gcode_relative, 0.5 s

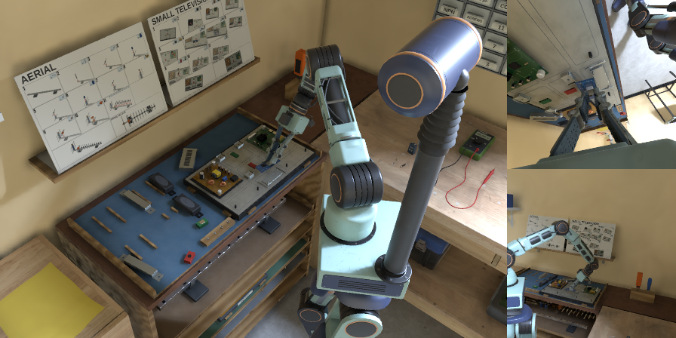R 276 -437 97, 39 44 -81, -73 68 2, 13. Base. Camera 173 936 1299, 9 -73 -68, -99 -14 1

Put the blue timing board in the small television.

G91 G1 X-14.0 Y26.0 Z-15.8 A1.4 B-3.3 C7.4 S0.0
